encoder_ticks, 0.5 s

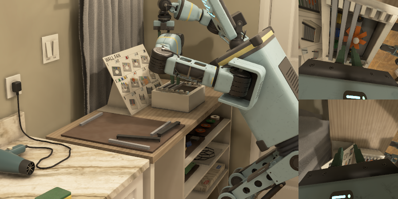R joints 156 29 -102 59 -68 107 -77, 611 -265 266, 1 0 -100, -96 -29 -1, 32. L joints 136 13 -85 99 104 -95 -7, 446 -9 121, -1 -1 -100, -100 7 1, 19. Torso joints 303. Base. Camera -333 2147 706, 38 -88 -28, -92 -39 0
3819,2376,883,2715,1272,3263,1171,32,3601,2192,1083,3170,3231,963,1970,19,303,0,0,2048

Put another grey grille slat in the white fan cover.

3819,2377,883,2716,1272,3262,1171,32,3618,2365,1113,3312,3272,930,1950,19,303,0,0,2048
